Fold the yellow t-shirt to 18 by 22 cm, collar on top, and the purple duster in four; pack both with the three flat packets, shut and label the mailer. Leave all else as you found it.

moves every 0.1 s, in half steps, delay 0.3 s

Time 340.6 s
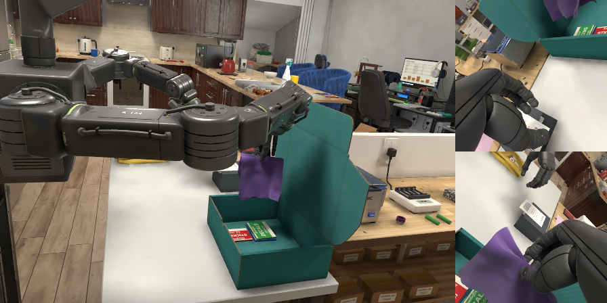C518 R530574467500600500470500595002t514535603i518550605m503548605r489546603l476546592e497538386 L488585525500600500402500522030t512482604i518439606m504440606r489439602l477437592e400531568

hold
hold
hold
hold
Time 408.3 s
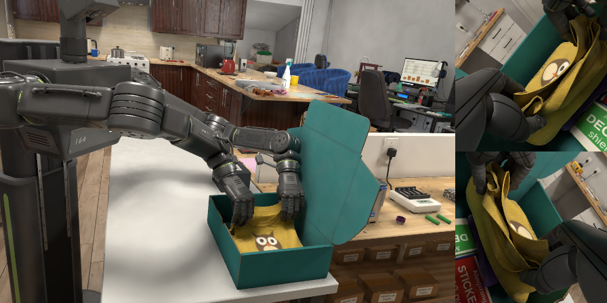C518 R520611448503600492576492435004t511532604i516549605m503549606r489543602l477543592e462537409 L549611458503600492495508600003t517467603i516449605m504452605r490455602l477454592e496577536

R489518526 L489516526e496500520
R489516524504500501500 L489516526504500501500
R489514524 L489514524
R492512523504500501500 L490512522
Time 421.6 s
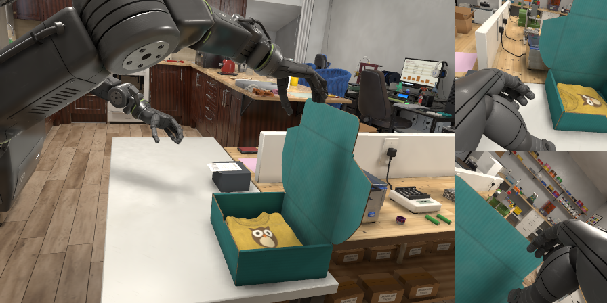C518 R548530436541590511587457526053t513507605i517572605m503574606r490574602l477573592e475500358 L464575498539564434414500448059t512496605i518425606m503425605r489425602l477424591e355529528

R567508535t500504500i500498500r500498500l499500499
R560512528t501511499i500494500m500496500r500496500l499498499
R547524519t500501500i500497500m500496500r500496500l499501499
R535536511t500505499i500496499r500496500l499499498
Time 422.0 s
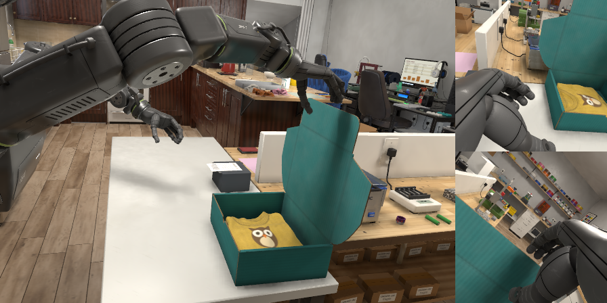C518 R558530442543590511586455523048t513510605i518570605m503571605r490572602l478571593e477505368 L464575498539564434414500448059t512496605i518425606m503425605r489425602l477424591e355529528

R522540504t499497500i500499500m500497500l500499499
R512536500
R506524499m500499500
Ri500501500
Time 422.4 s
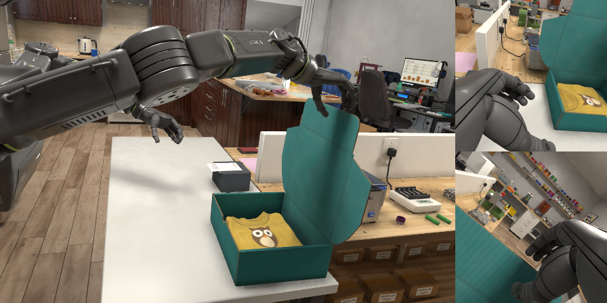C518 R568535447543589512586455523038t513516604i518565605m504567605r490567602l477569592e479515379 L464575498539564434414500448059t512496605i518425606m503425605r489425602l477424591e355529528

Rt500499500
hold
hold
hold
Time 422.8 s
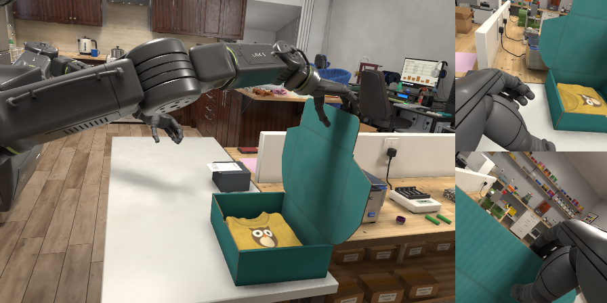C518 R569539447544589512586455523039t512514604i517565605m504566605r490566602l477568592e479516380 L464575497539564434414500448059t512496605i518425606m503425605r489425602l477424591e355529528

hold
R497498493
hold
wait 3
Rt500503500i500497500m500497500r500497500l500497500
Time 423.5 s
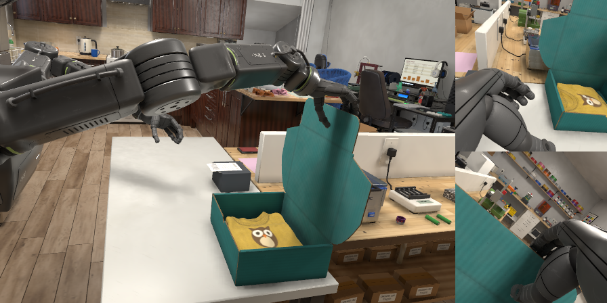C518 R569539447544589512586455523040t512513604i518566605m504566605r490566602l477568592e479516379 L464575498539564434414500448059t512496605i518425606m503425605r489425602l477424591e355529528

Rt500504500i500498500m500499500
R496500497t501508499i500496499m500498499l500498500
Rt500501500i500499500m500499500
Rt500504500i500497500m500497500r500497500l500497500
R497498495t500500501i500499501m500498501r500498500l500498500
Rt500501500i500499500m500499500r500498500l500498500
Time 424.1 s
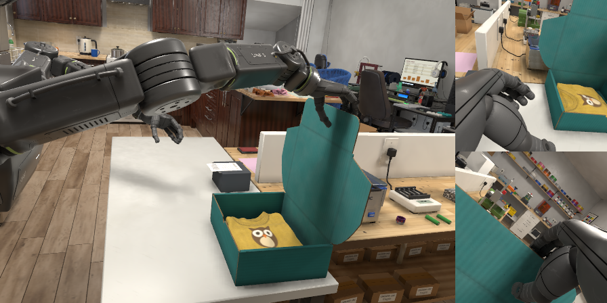C518 R569539447544589512586455523032t513518604i517563605m504564605r490563602l477565592e479516379 L464575497539564434414500448059t512496605i518425606m503425605r489425602l477424591e355529528

Rt500506499i500496500m500498500
Rt500499500i500499500
Rt500499500m500499500r500497500l500497500
Rt500503500i500498500m500498500
R494498497t500501500m500498500r500498500l500498500
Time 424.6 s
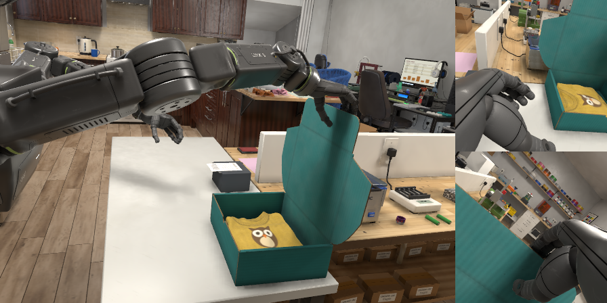C518 R569539447544589512586455523026t513521604i517560605m504561605r490561602l477563592e479516379 L464575497539564434414500448059t512496605i518425606m503425605r489425602l477424591e355529528

Rt500503500m500499500r500499500l500499500
Rt500507498i500496499m500497499
Rt500499500i500499500m500499500
hold
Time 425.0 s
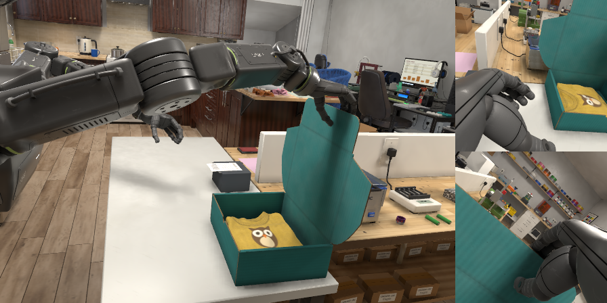C518 R569539447544589512586455523024t513522604i517558605m504559605r490558602l477560592e479516379 L464575498539564434414500448059t512496605i518425606m503425605r489425602l477424591e355529528

Rt500496501r500497500l500497500
Rt500503500i500498500m500499500
Rt500501500m500498500r500498500l500498500
Rt500502500i500499500m500499500r500499500l500499500
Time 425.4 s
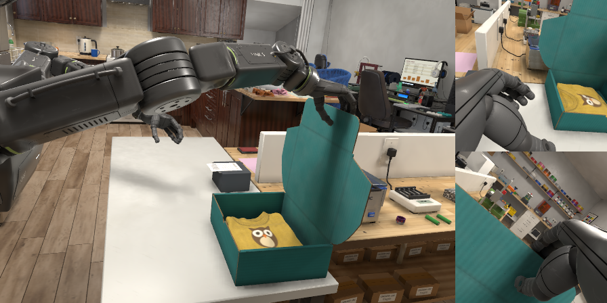C518 R569539447544589512586455523023t513522604i517557605m504558605r490558602l477559592e479516379 L464575498539564434414500448059t512496605i518425606m503425605r489425602l477424591e355529528

Rt500506498i500497499m500498499
Rt500501500i500499500m500499500
R497500495t500504499i500498499r500497500l500497500
Rt500500501i500498500m500497500
Rt500501500i500499500m500499500
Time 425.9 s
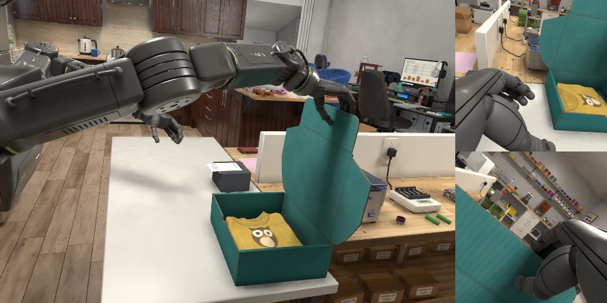C518 R569539447544589512586455523018t513525604i517555605m504556605r490555602l477557592e479516379 L464575497539564434414500448059t512496605i518425606m503425605r489425602l477424591e355529528

Rt500498501i500501501m500498500
Rt500500501
Rt500505499i500498500m500498500
Rt500501500i500499500m499500500
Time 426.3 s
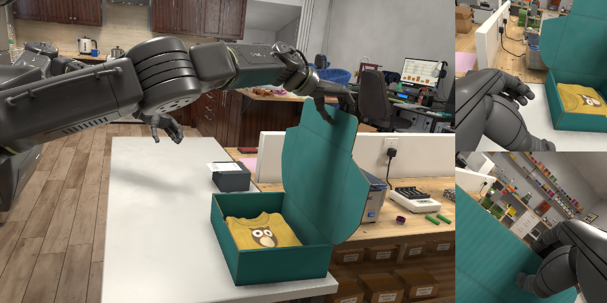C518 R568539447544589512586455523014t513526604i517553605m504553605r490552602l477554592e479516378 L464575497539564434414500448059t512496605i518425606m503425605r489425602l477424591e355529528

Rt500499500i500499500m500499500
R496498497t500498500m500501500r500497500l500497500
Rt500504499i500498499m500499499
Rt500501500i500498500m500498500r500498500
Ri500499500m500499500
Rt500503499i500498500r500497500l500497500
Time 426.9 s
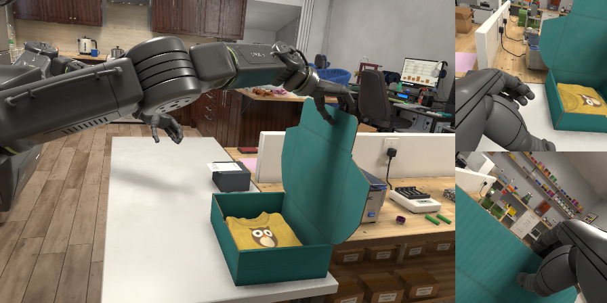C518 R568539447544589512586455523012t513527604i517552605m503552605r490552602l477554592e479516378 L464575497539564434414500448059t512496605i518425606m503425605r489425602l477424591e355529528

Rt501510497i500495498m500498499r499500500l501500500
Ri500494498m500497499r500497500l501497500
R497498495i500496499l501498500
Rr500497500l500498499
R495498495t501507498l501497499
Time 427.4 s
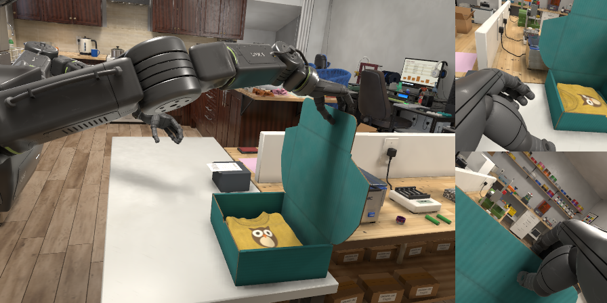C518 R568539447544589512586455523005t513532603i517547604m503550604r489549602l476552592e479516378 L464575497539564434414500448059t512496605i518425606m503425605r489425602l477424591e355529528

Rt501508497i500498499m500499500
Rr500498499l500499500
hold
R498498498500502500500i500497499l500498500
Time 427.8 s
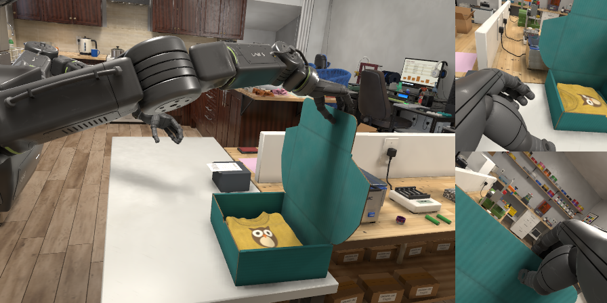C518 R568539447544589512586455523002t513532603i517546604m503548604r489547602l477551592e479515378 L464575498539564434414500448059t512496605i518425606m503425605r489425602l477424591e355529528

R494498497501502496500
R489500494502502490500
R485502493505500487500l501497499
R481502490505500483500
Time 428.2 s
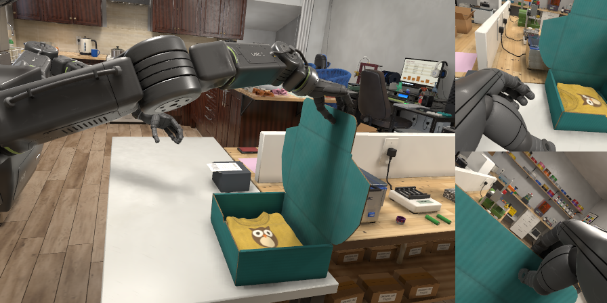C518 R568539447544589511586455523001t513533603i518546604m503548604r489547602l476551592e479515378 L464575497539564434414500448059t512496605i518425606m503425605r489425602l477424591e355529528

R481504492505500483500t500508498
R481506492506500481500e505496472
R481508494505500483500l500498500e509506473
R483508493505500483500e511512474
